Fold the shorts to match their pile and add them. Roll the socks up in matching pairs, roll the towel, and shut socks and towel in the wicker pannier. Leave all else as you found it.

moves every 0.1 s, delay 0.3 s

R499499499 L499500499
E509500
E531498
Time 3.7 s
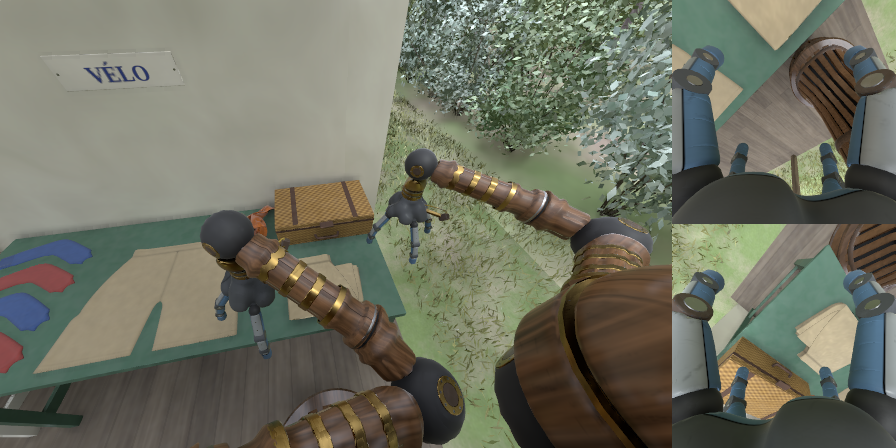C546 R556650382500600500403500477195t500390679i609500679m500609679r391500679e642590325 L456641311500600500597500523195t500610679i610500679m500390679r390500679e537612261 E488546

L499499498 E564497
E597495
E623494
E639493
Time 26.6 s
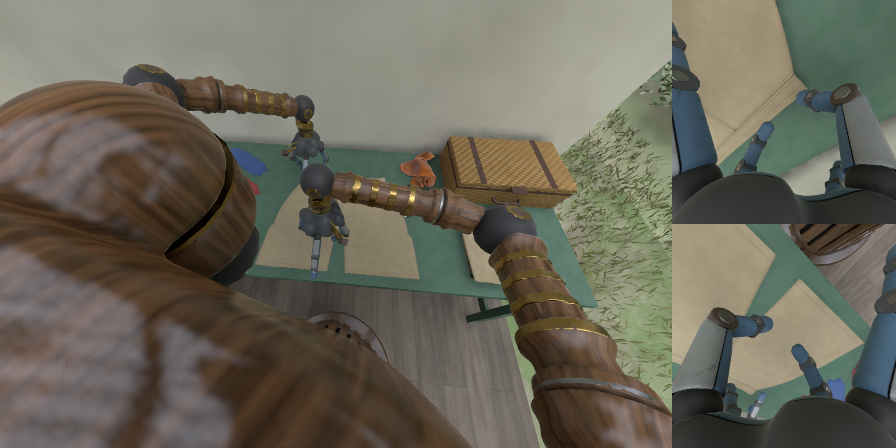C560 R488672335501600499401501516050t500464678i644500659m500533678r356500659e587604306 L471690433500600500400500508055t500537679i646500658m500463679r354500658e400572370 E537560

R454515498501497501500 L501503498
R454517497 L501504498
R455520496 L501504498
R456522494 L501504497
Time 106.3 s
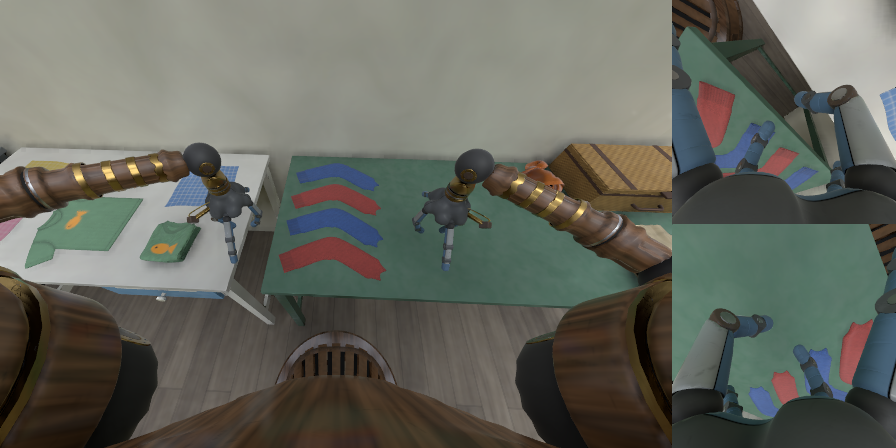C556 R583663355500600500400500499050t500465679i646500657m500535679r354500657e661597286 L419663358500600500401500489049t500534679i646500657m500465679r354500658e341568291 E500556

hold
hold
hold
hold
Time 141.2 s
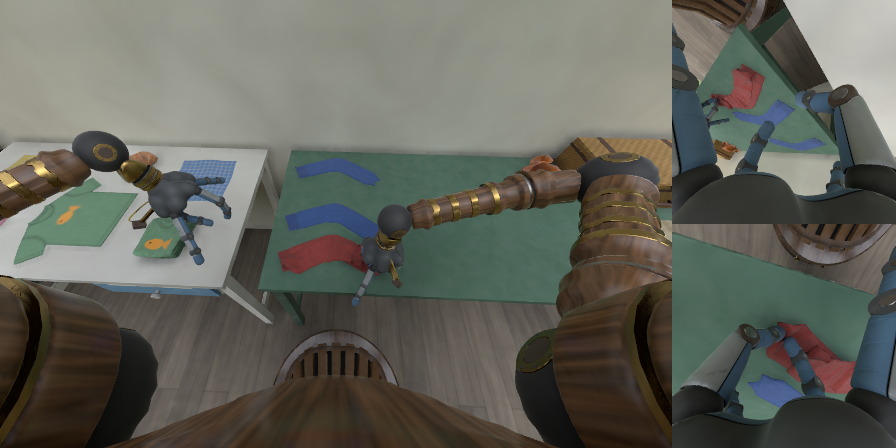C556 R536682327499600500415499553003t500489679i645500658m500511678r356500659e635579329 L410639347543590504410543491051t500535679i646500657m500465679r354500658e331568251 E500556

R499502500m500497499
Rt500508495i499500501m500490495r500501500
R499502500t500510493i495500504m500485493r504500503
Rt500512492i491500508m500483491r508500507
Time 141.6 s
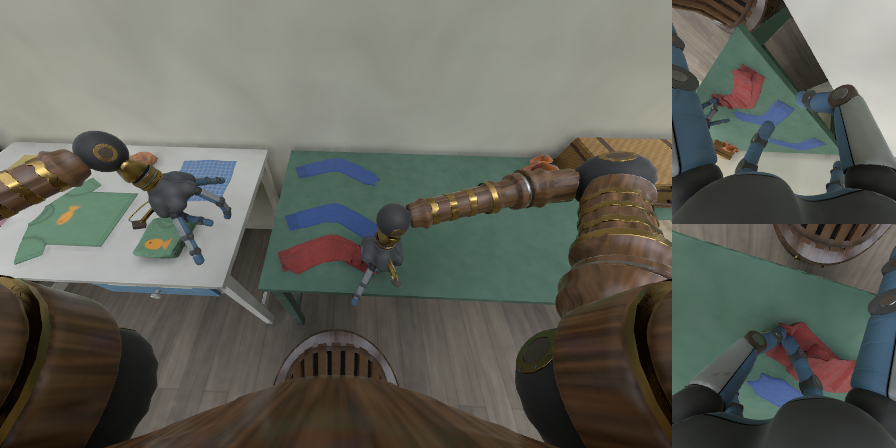C556 R535681328499600500415500553000t500492682i645500658m500511680r356500659e635578330 L410639347543590504410543491051t500535679i646500657m500465679r354500658e331568252 E500556

Ri492500507r510500508
Ri492500506r507500505
Ri492500506r506500504
Ri494500504r504500503
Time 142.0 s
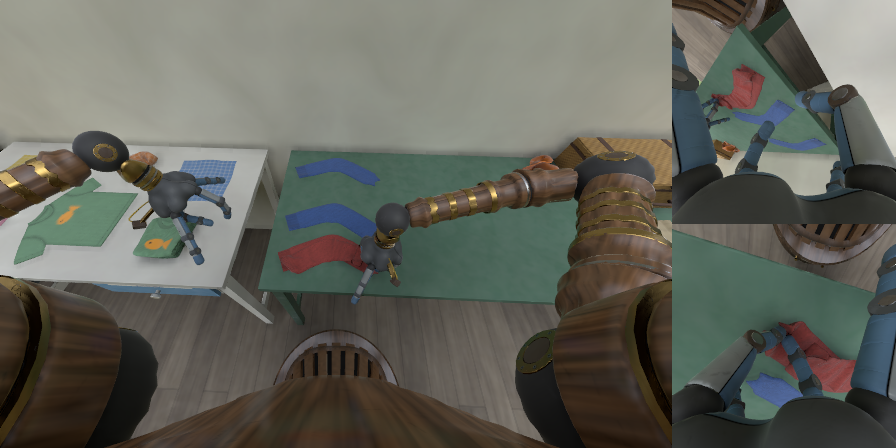C556 R535681328500600500415500552000t500491681i639500663m500509680r362500665e634579330 L410639347543590504410543491051t500535679i646500657m500465679r354500658e331568251 E500556

Ri498500501r506500504
R500501499500500499500
R499497501498500497500r502500501
R497493502497500494500r501500500
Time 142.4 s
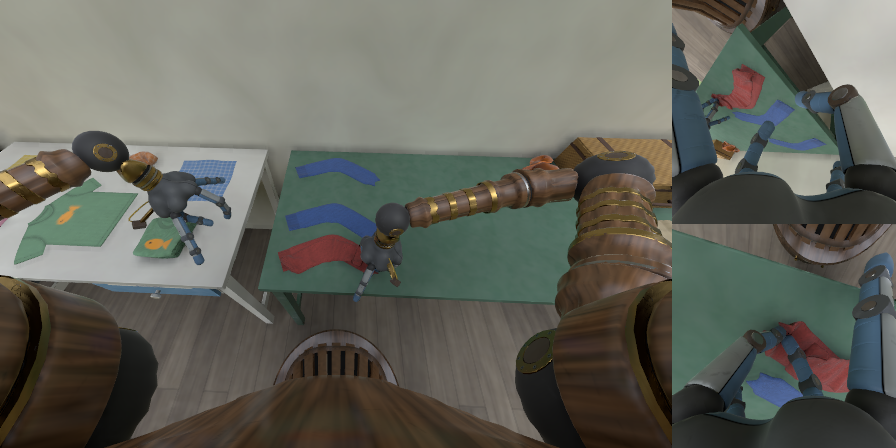C556 R535681328500600500415500552000t500491681i629500671m500509680r369500670e634579330 L410639347543590504410543491051t500535679i646500657m500465679r354500658e331568251 E500556

R495491503496500493500r501500500
R494491503496499492500i505500497r503500502
R495491504496500493500r505500503
R494491504496500493500
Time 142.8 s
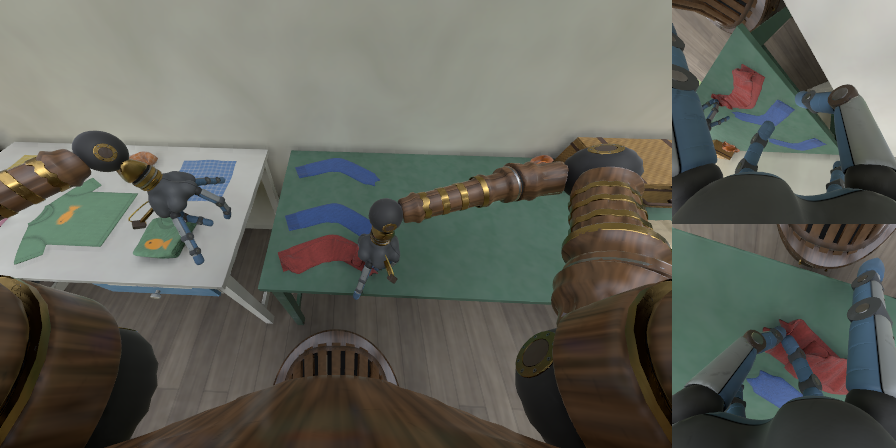C556 R534679328506600497415507552000t500491681i624500674m500508680r374500672e630577333 L410639347543590504410543491051t500535679i646500657m500465679r354500658e331568251 E500556

R494493504495500493500r502500501
R493494504496500494500r501500500
R496496502498500497500
Rr501500500
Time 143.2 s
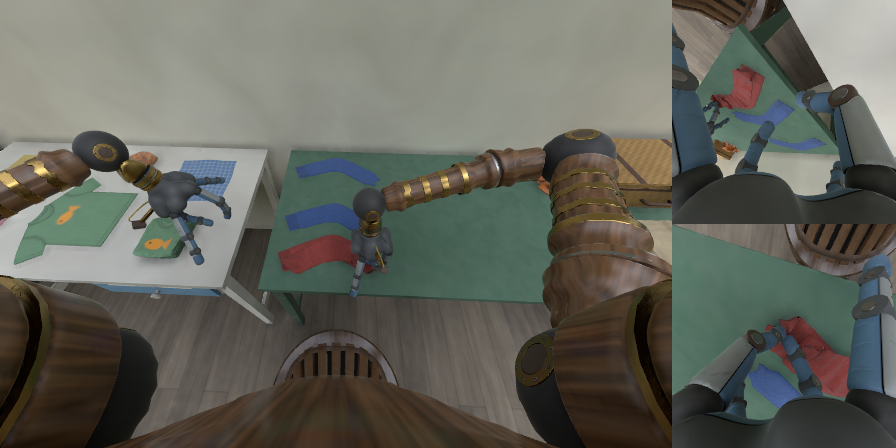C556 R532676330517598490416519551000t500491681i629500671m500508680r378500675e620574341 L410639347543590504410543491051t500535679i646500657m500465679r354500658e331568251 E500556

R501499499500500500500r503500501
Rr504500501
Rr504500502
Rr503500501
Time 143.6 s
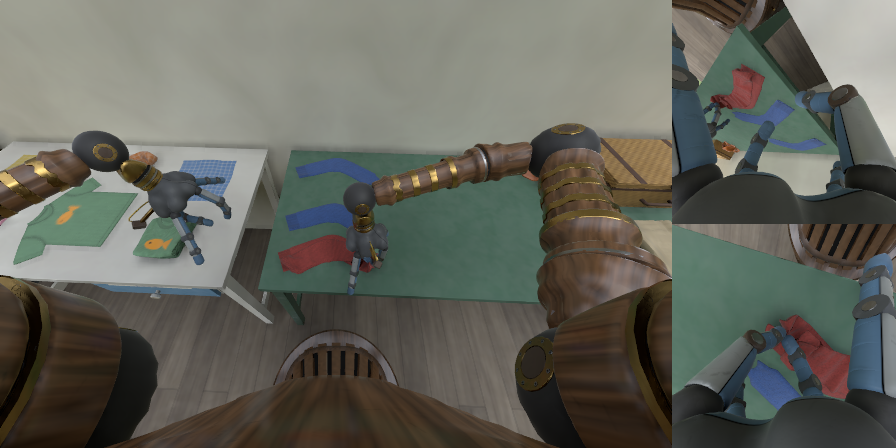C556 R530674331521597487417524551000t500491681i629500671m500508680r379500675e615573344 L410639347543590504410543491051t500535679i646500657m500465679r354500658e331568251 E500556

R497498502498500497500
R493495506496500493500
R489494508494500491500
R488495508494500490500e463497516
R489497508494500490500e463499514
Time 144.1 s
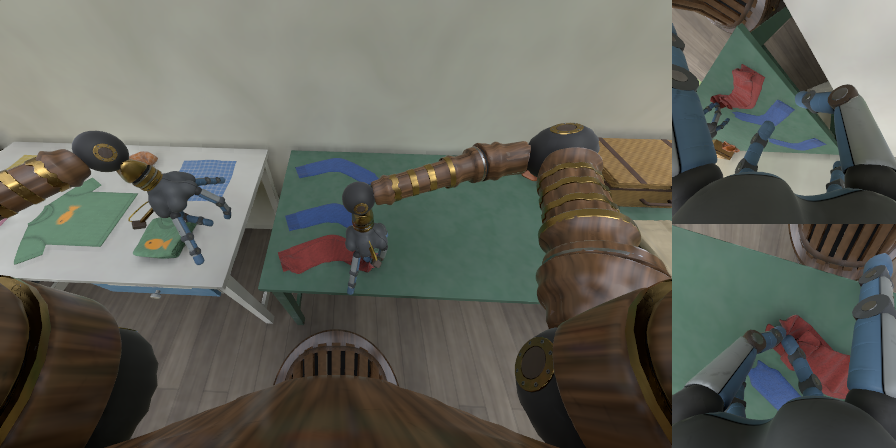C556 R529674331523596486418526550000t500491681i629500671m500508680r384500677e612573345 L410639347543590504410543491051t500535679i646500657m500465679r354500658e331568251 E500556

R490498508494500490500e463502512
R490500507494500491500e466503510
R490502507495500492500e468506508
R490504507496499493500
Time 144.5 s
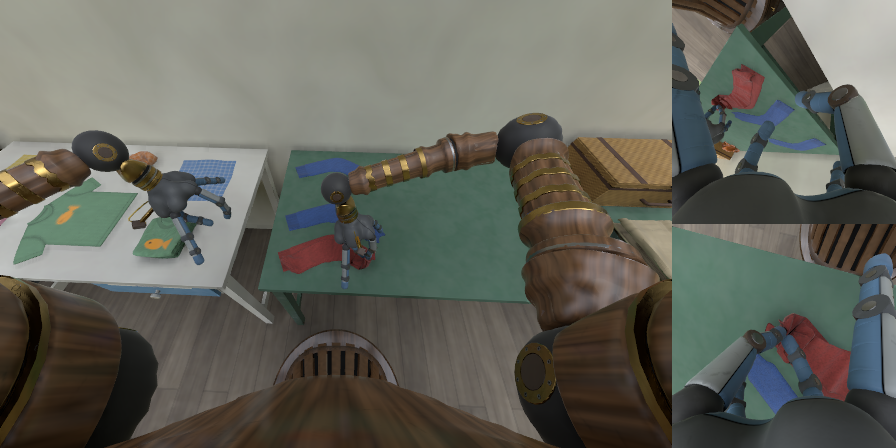C556 R526672334535591479422540548000t500491681i629500671m500508679r385500677e598572351 L410639347543590504410543491051t500535679i646500657m500465679r354500658e331568251 E500556

R489506507497500493500
R490508507497500493500
R491510507496500493500
R494508505497500495500
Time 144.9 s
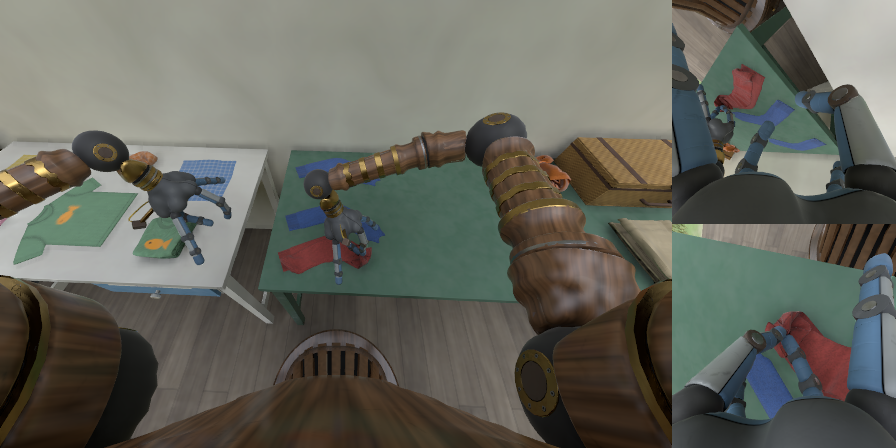C556 R521672338547583471429556543000t500491681i629500671m500508679r385500677e584575354 L410639346543590504410543491051t500535679i646500657m500465679r354500658e331568251 E500556

R498504501
R500500499
hold
hold
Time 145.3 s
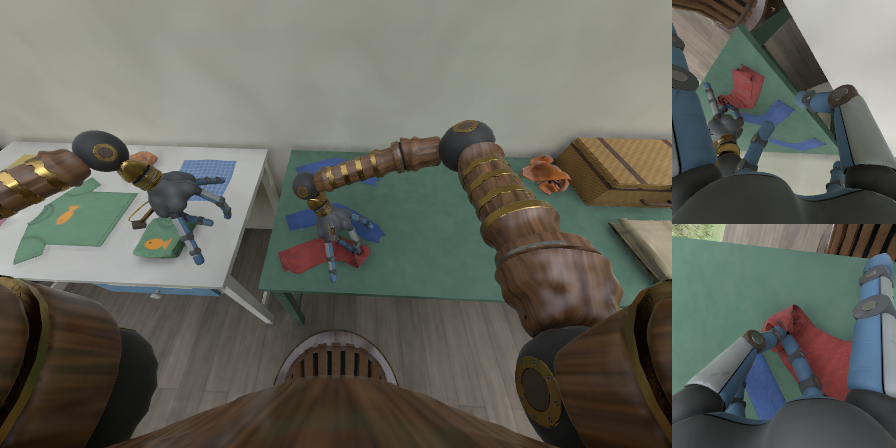C556 R517676341555576466435565540000t500491681i629500671m500508679r385500677e573579355 L410639346543590504410543491051t500535679i646500657m500465679r354500658e332568251 E500556

R501499500500500501500t500510493i502500498m500489493r496500498
R500498500t500499497i509500493m500500497r485500493
R500498500501500501500t500488499i510500493m500511499r477500487
R500498500501500502500t500488498i519500485m500515500r479500486
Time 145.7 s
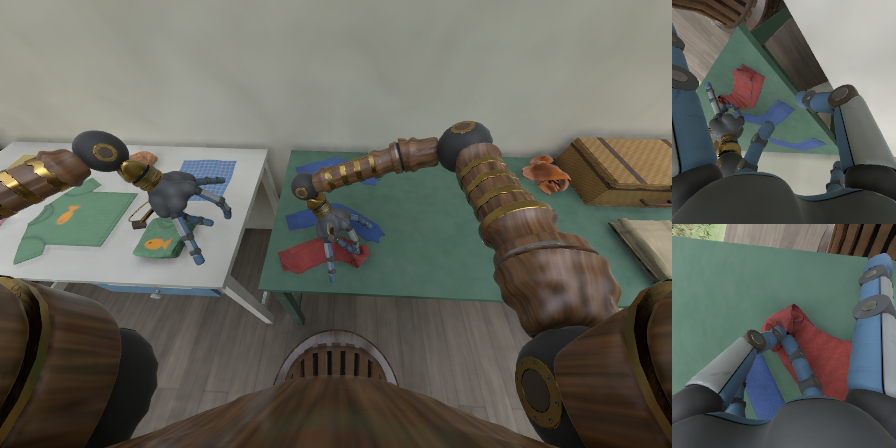C556 R516676341555576466435565540000t500491681i629500671m500508679r385500677e572579355 L410639346543590504410543491051t500535679i646500657m500465679r354500658e331568251 E500556

R501497500501500502500t500488499m500515501r483500487
Rt500495499i510500492m500508501
R500498499501500501500m500503501
R500498499501500502500
